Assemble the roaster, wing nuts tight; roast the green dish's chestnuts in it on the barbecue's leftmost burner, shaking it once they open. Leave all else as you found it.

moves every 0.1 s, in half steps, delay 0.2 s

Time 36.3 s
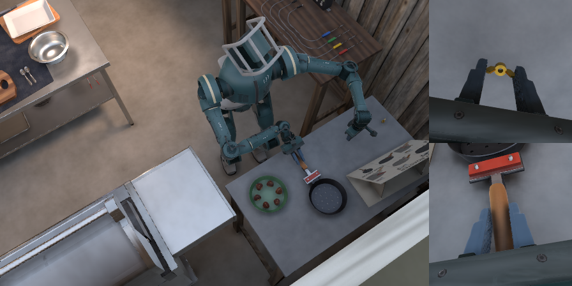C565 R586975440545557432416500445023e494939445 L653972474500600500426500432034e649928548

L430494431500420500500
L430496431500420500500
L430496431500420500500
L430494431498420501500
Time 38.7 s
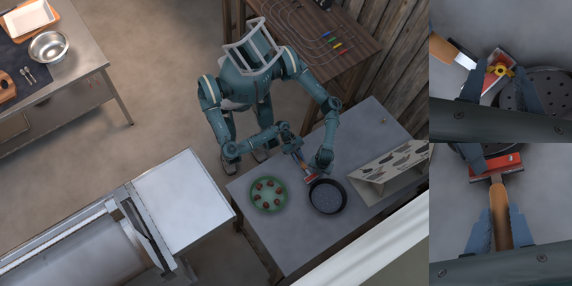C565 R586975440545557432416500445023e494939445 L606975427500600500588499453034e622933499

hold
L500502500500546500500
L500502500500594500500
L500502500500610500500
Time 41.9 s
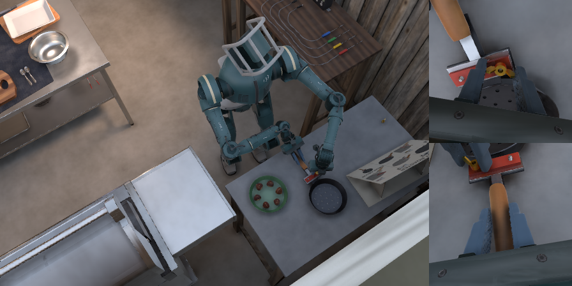C565 R586975440545557432416500445023e494939445 L606975427500600500600500498039e625922500

L500500500498492501500
L500500500498456501500
L500500500501416502500
L500500500501398502500
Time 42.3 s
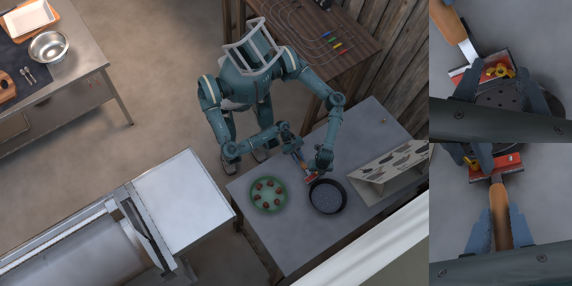C565 R586975440545557432416500445023e494939445 L606976427500600499600500500043e625922500

L500500500500394500500
L500500500500394500500
L500500500501394502500
L500500500500394503500
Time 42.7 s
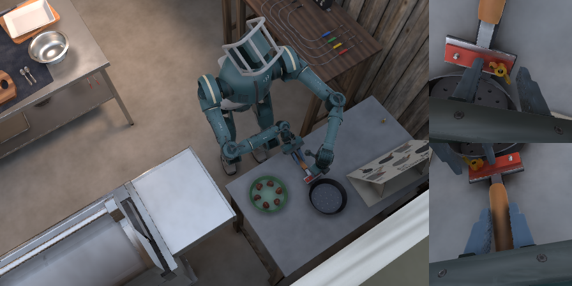C565 R586975440545557432416500445023e494939445 L606976427500600499573500568043e625923500

L500500500498394501500
L500500500500394500500
L500500500501394502500
L500500500501394502500
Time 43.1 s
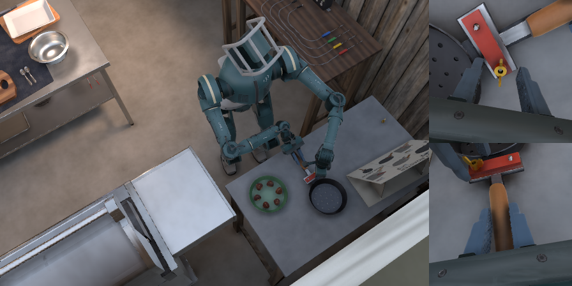C565 R586975440545557432416500445023e494939445 L606976427500600499502501600043e625923500

L502500499500394500500
L499500498500394500500
L500500500500394500500
L500500500500394500500e497512500
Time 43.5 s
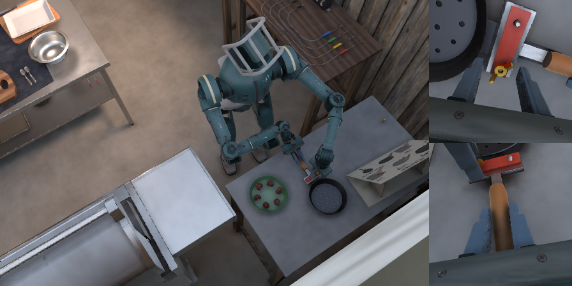C565 R586975440545557432416500445023e494939445 L606976427501600499430501571043e625924500

L500500500498394501500
L500502500498394501500
L500500500501394502500
L500500500501394502500
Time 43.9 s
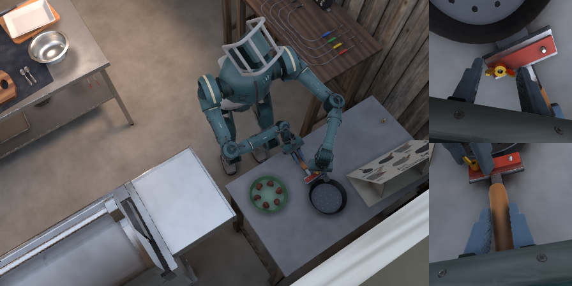C565 R586975440545557432416500445023e494939445 L606976427501600499400501500043e625926500

L500500500500402500500
L500500500500440500500
L500500500500478500500
L500500500
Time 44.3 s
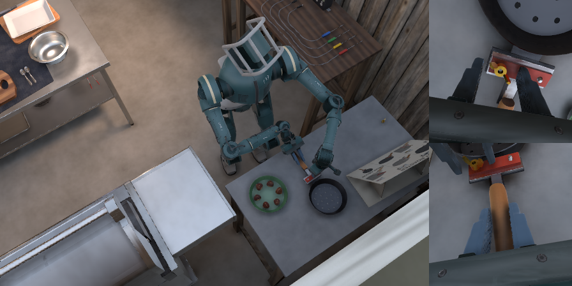C565 R586975440545557432416500445023e494939445 L606976427501600499426500433043e624928500

L500500500500500500460
L500500500500502500460
L500500500500502500460
L500500500500500500500
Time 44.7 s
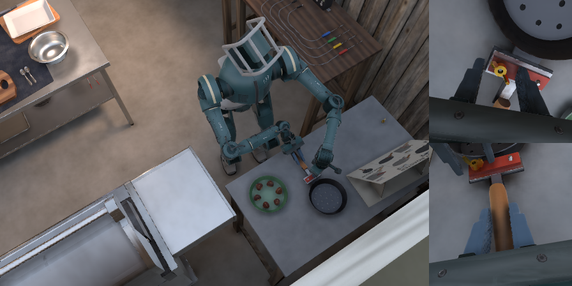C565 R586975440545557432416500445023e494939445 L606976427501600499429500430036e624928500

hold
hold
L500500500500508500500
L500500500500544500500
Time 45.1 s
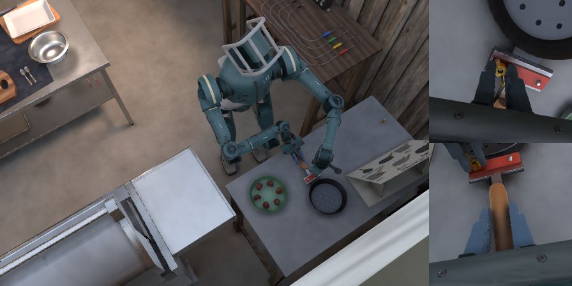C565 R586975440545557432416500445023e494939445 L606976427501600499429500430013e624928500

L500500500500584500500
L500500500500602500500
L500500500499606498500
L500500500499606498500
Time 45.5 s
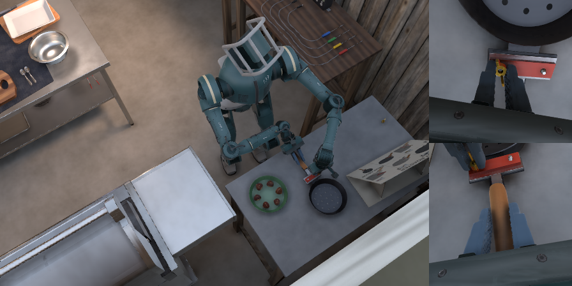C565 R586975440545557432416500445023e494939445 L606976427501600499406500465013e624927500

L500500500500606497500
L500500500500606497500
L500500500499606498500
L500500500499606498500
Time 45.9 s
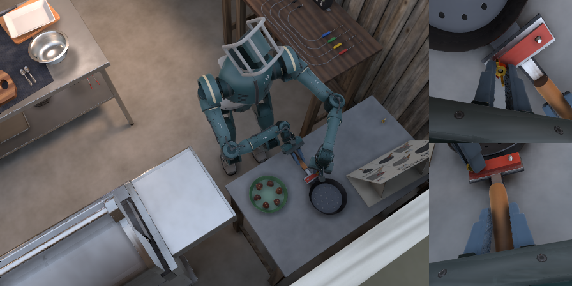C565 R586975440545557432416500445023e494939445 L606976427500600499410501543013e625926500

L500500500499606498500
L500500500499606498500
L500500500499606498500
L500500500499606498500
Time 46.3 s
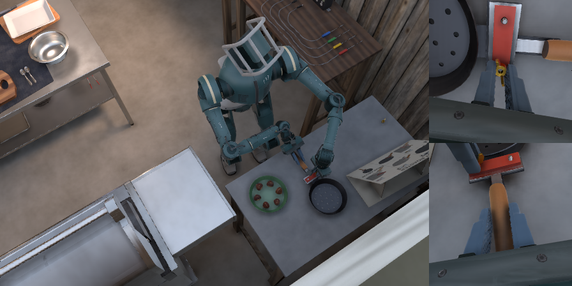C565 R586975440545557431416500445023e494939445 L606976427500600499467501594013e625924500

L500500500499606498500
L500500500500606500500
L500500500500606500500
L500502500499606498500
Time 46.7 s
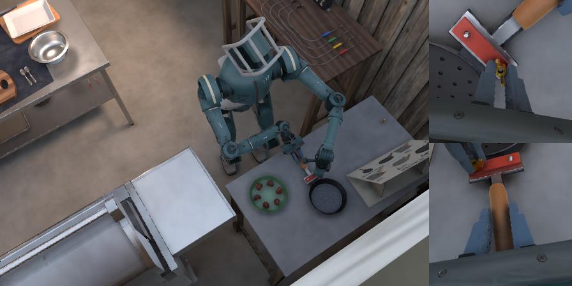C565 R586975440545557432416500445023e494939445 L606976427500600499544501590013e625923500

L500502500499606498500
L500502500500606500500
L500502500500600500500
L500502500499564498500
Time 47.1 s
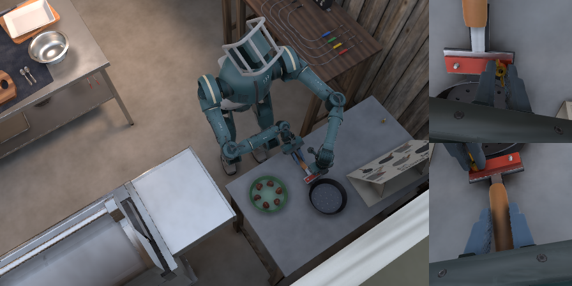C565 R586975440545557432416500445023e494939445 L606976427500600500595500531013e625922500

hold
hold
L500500500500500500500
hold
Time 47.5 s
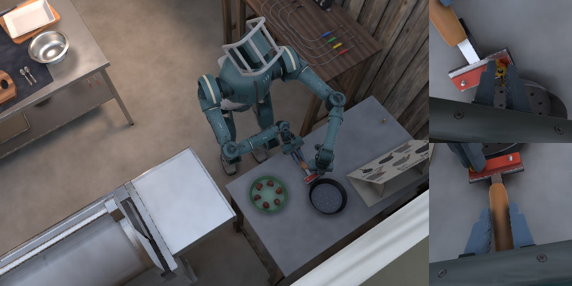C565 R586975440545557432416500445023e494939445 L606976427500600500600500493013e625922500

hold
L500502500500500500530
hold
hold
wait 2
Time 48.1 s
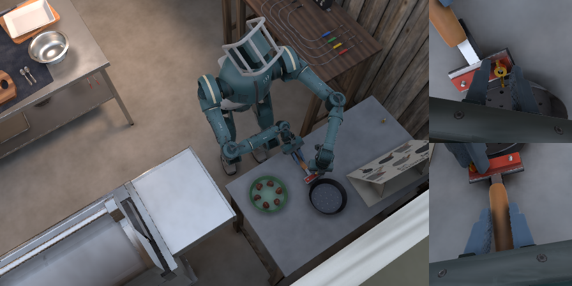C565 R586975440545557432416500445023e494939445 L606976427500600500600500493030e625922500

hold
L500498500500492500500
L500498500500454500500
L500500500500412500500
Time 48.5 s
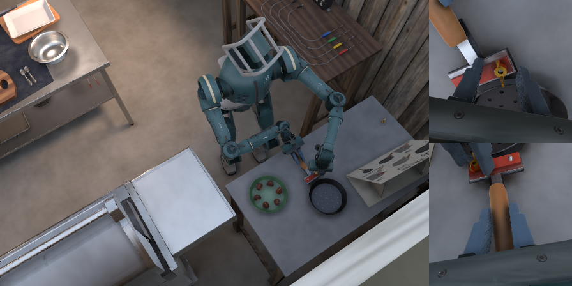C565 R586975440545557432416500445023e494939445 L606976427500600500600500494043e625922500

L500502500500392500500
L500500500501388502500
L500500500501388502500
L500500500500390500500
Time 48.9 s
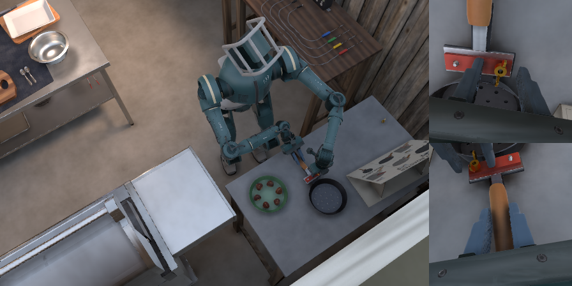C565 R586975440545557432416500445023e494939445 L606976427500600499583500555043e625922500

L500500500498390501500
L500500500498388501500
L500502500501388502500
L499500498501390502500
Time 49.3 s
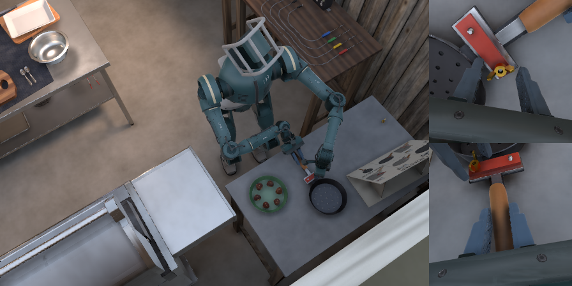C565 R586975440545557432416500445023e494939445 L606976427500600499515501599043e625923500

L500500500500390500500
L500500500498388501500
L500500500498388501500
L502500499501388502500e495510497
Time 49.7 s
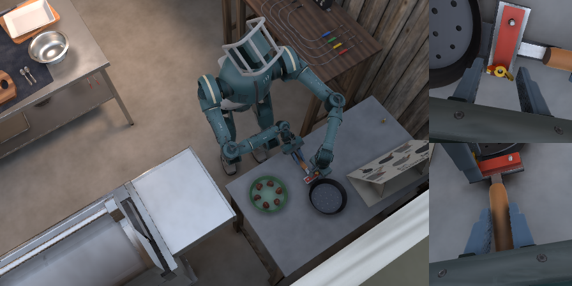C565 R586975440545557432416500445023e494939445 L605976427501600499437501578043e625924500

L500500500501390502500
L500500500500390500500
L500500500500388500500
L500500500500388500500
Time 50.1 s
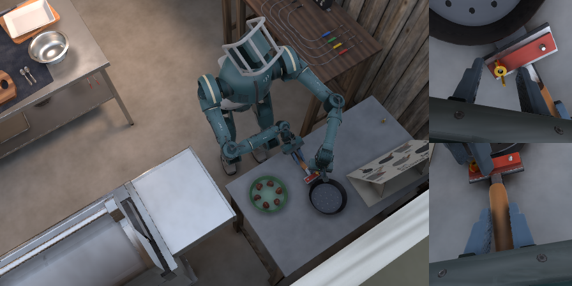C565 R586975440545557432416500445023e494939445 L606976427501600499400501505043e625926500

L500502500500388500500
L500500500500390503500
L500500500500390503500
L500500500500388500500
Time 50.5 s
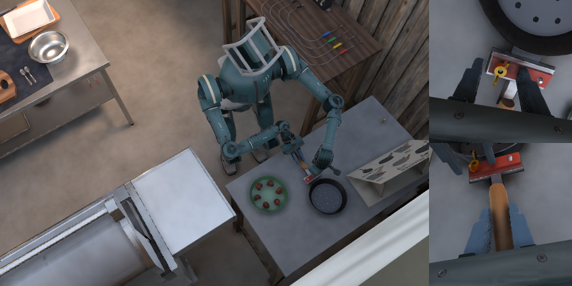C565 R586975440545557432416500445023e494939445 L606976427501600499429500429043e624927500

L499500498500388500500
L500500500501390502500
L501500502501390502500
L500500500500388500500
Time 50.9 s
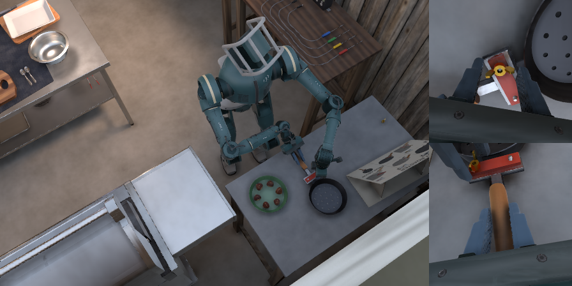C565 R586975440545557432416500445023e494939445 L606976427501600500505499400043e624929500

L500500500500388500500e494516499
L500500500500396503500
L500502500501436502500
L500500500500476500500
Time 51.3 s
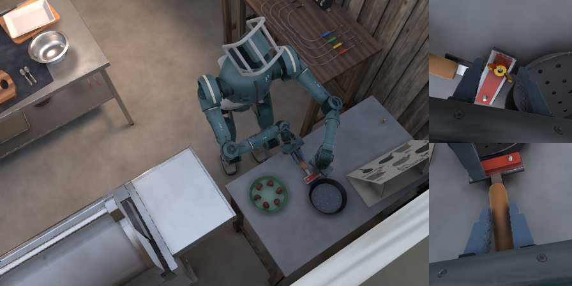C565 R586975440545557432416500445023e494939445 L606976427501600500577500436043e623931499

hold
L500500500500502500460
L500500500500502500460
L499500498500500500462
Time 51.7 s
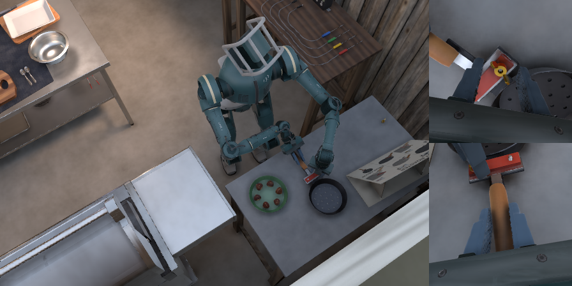C565 R586975440545557432416500445023e494939445 L606976427500600500588500453042e622932500

hold
L500500500
hold
L500500500500508500500
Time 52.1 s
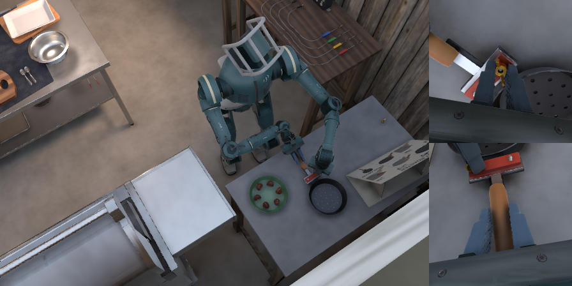C565 R586975440545557432416500445023e494939445 L605976427500600500588500452013e622932499

L500500500500546500500
L500500500500588500500
L500500500499608498500
L500500500499612498500
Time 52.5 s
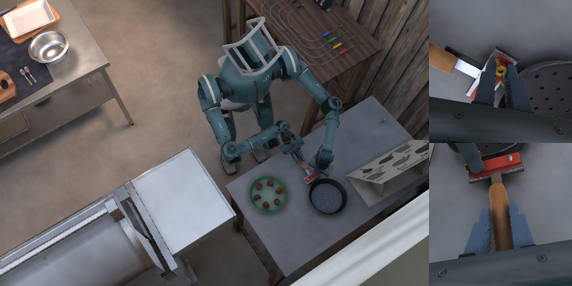C565 R586975440545557432416500445023e494939445 L605976427500600500574500433013e622932499

L500500500499612498500
L502500499499610498500
L502500499499610498500
L502500499499612498500
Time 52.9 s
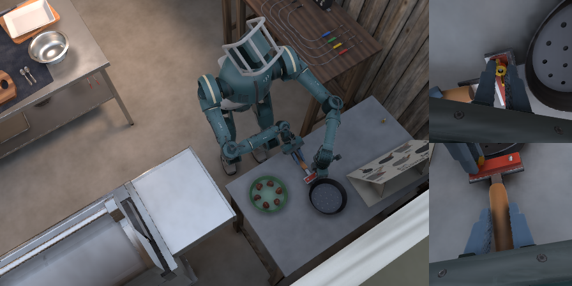C565 R586975440545557432416500445023e494939445 L605976427500600500500500400013e623930500

L502500499499612498500
L502500499497612497500
L502500499497612497500
L502500499499612498500
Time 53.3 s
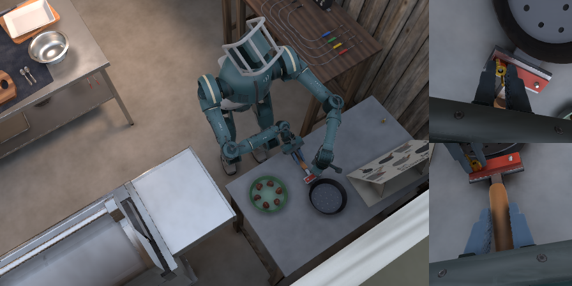C565 R586975440545557432416500445023e494939445 L605976427500600500426500432013e624928500

L502500499499612498500
L499500498499610498500
L499500498499610498500
L499500498499612498500
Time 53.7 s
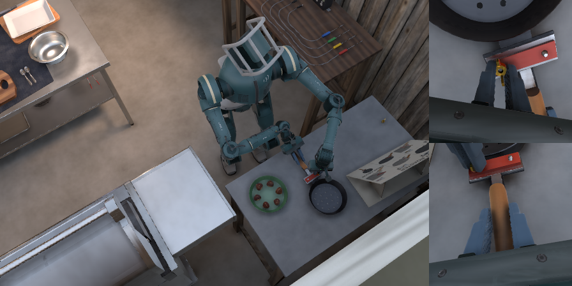C565 R586975440545557432416500445023e494939445 L606976427500600499400500510013e625926500

L499500498499612498500
L499502498499612498500
L499502498499612498500
L499502498499612498500
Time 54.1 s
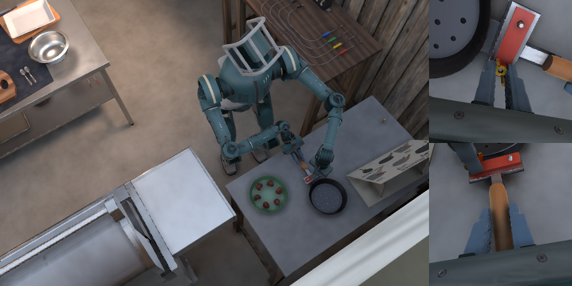C565 R586975440545557432416500445023e494939445 L606976427500600499440501580013e625925500

L499502498499612498500
L499502498500612500500
L499502498500612500500
L498502501500610500500
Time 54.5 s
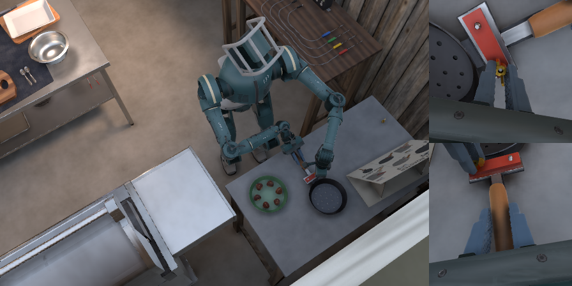C565 R586975440545557431416500445023e494939445 L606976427500600499520501598013e625924500

L498502501500610500500
L498502501499612498500
L498502501499612498500
L498502501500604500500
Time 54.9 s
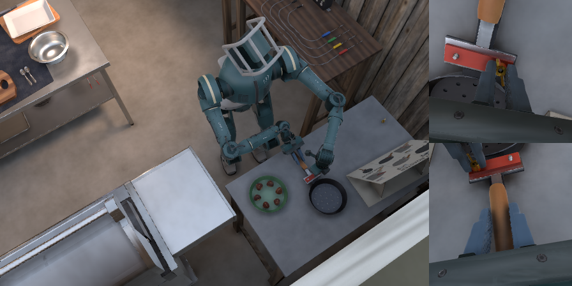C565 R586975440545557432416500445023e494939445 L606976427500600500586500552013e625923500

L500502500502566499500
hold
L500502500500504500500
hold
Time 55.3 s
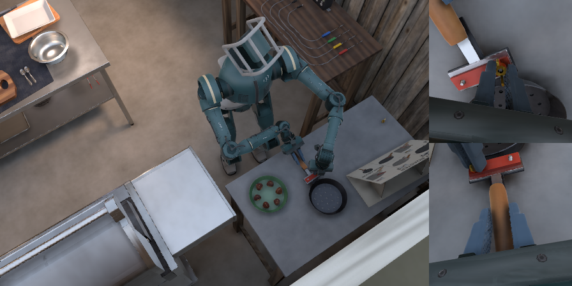C565 R586975440545557432416500445023e494939445 L606976427500600500600500494013e625922500

hold
L500502500500500500530
hold
hold
hold
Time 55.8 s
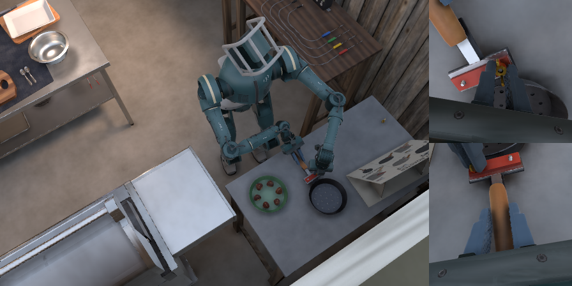C565 R586975440545557432416500445023e494939445 L606976427500600500600500493018e625922500

hold
hold
L500498500500492500500
L500500500500454500500
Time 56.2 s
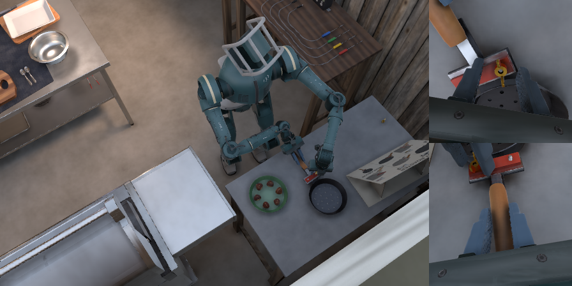C565 R586975440545557432416500445023e494939445 L605976427500600500600500493043e625922500

L500500500500412500500
L500500500501392502500
L500500500500388503500
L500500500500388500500
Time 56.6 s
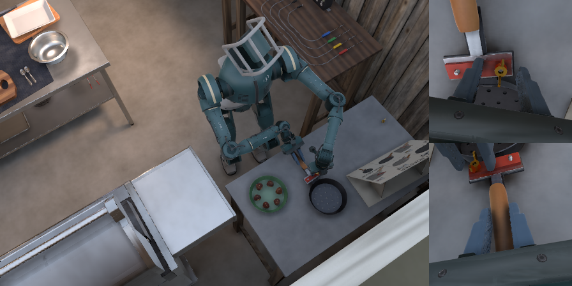C565 R586975440545557432416500445023e494939445 L605976427500600500593500537043e625922500

L500500500500390500500
L500500500500390503500
L501502502500388503500
L500500500500388500500
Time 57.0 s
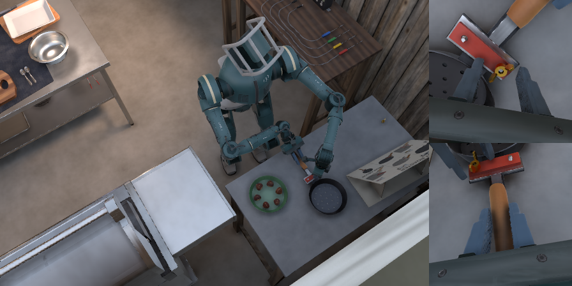C565 R586975440545557432416500445023e494939445 L605976427500600499535501594043e625923500

L500500500500388500500
L500500500501390502500
L500500500501390502500
L499500498500388500500
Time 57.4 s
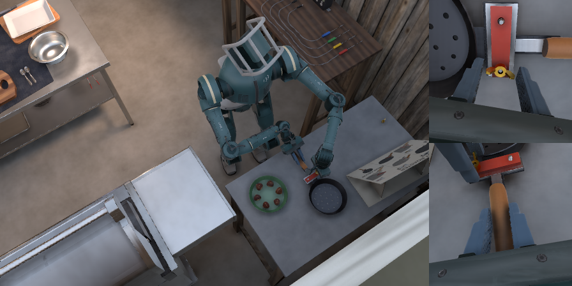C565 R586975440545557432416500445023e494939445 L606976427500600499454501589043e625924500

L500500500500388500500e497512500
L500500500498390501500
L500500500498390501500
L500500500501388502500
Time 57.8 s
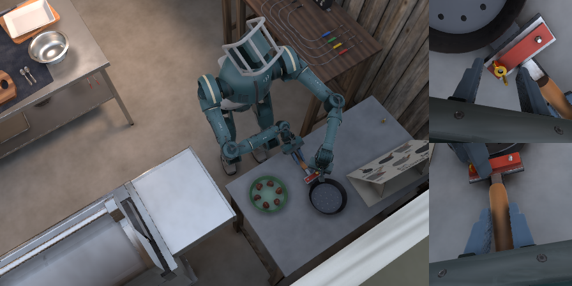C565 R586975440545557432416500445023e494939445 L605976427501600499403501526043e625926500

L500502500501388502500
L500502500500388500500
L500500500500390500500
L500498500501390502500
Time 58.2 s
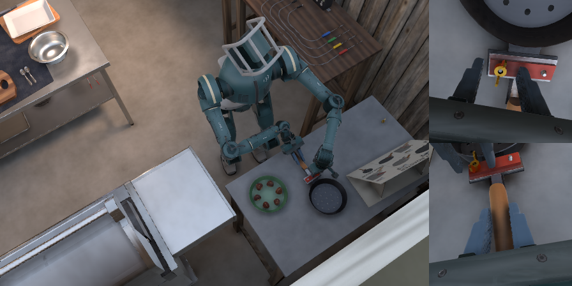C565 R586975440545557432416500445023e494939445 L606976427501600499416500445043e624927500

L500500500501388502500
L500500500500388500500
L500500500500390500500
L500500500498390501500
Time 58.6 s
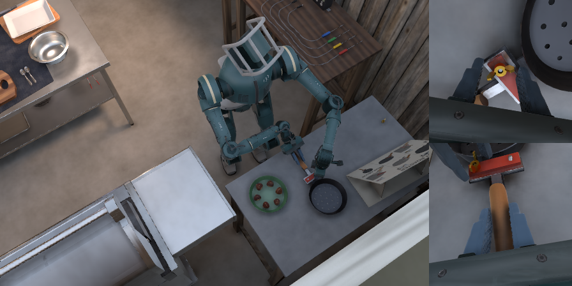C565 R586975440545557432416500445023e494939445 L606976427501600500484500401043e624929500

L500500500498388501500
L502500499501388502500
L500500500501396502500
L500502500500436500500
